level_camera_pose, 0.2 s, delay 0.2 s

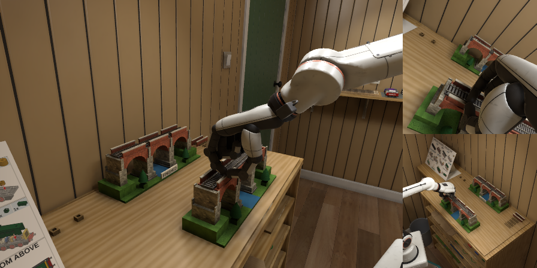R 67 285 543, -13 99 0, -82 -11 57, 0, tips 24 56 155, 26 77 157, 9 64 89, -14 61 80, -31 59 72. Base. Camera 417, 1 32 95, 100 -2 0
R517571386487599500418489557000t500500500i500500500m500500500r500500500l500500500 B500500500

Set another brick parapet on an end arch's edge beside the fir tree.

R517571386488599500418489557000t500497500i500503500l501500500
